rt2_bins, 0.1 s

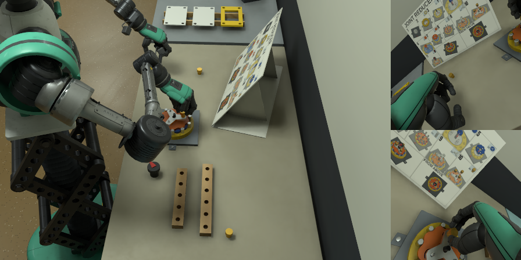R 410 -41 85, 2 -2 -100, 87 -49 3, 14, tips 14 32 124, 24 59 125, 6 62 125, -10 43 56, -22 42 51. L 396 259 100, 1 0 -100, -94 34 -1, 11, tips 17 -28 106, 17 -66 108, 6 -44 74, -10 -40 66, -21 -39 59. Base. Camera 141 -1041 1051, 21 67 -72, 95 -30 0

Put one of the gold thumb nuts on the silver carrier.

0 128 128 128 128 128 128 215 128 127 128 128 129 128 128 129 128 128 128 128 128 128 128 128 128 128 128 128 128 226 128 128 128 128 128 128 128 128 128 128 128 128 128 128 128 128 128 128
